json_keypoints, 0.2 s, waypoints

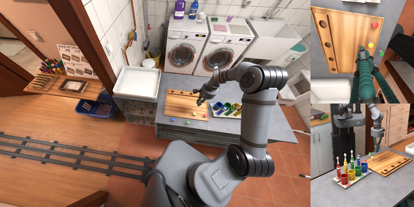R 531 156 124, 0 1 -100, -24 -97 -1, 13. Base. Camera -6 206 839, 41 29 -87, 57 -82 0
{"arm": {"points": [531.7, 154.9, 243.8, 535.5, 171.9, 123.9, 527.4, 139.9, 123.6]}, "base": [0.0, 0.0, 0.000]}

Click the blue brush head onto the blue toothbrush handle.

{"arm": {"points": [542.1, 129.4, 254.8, 550.4, 140.7, 134.8, 534.7, 118.3, 134.7]}, "base": [0.0, -0.1, 0.000]}
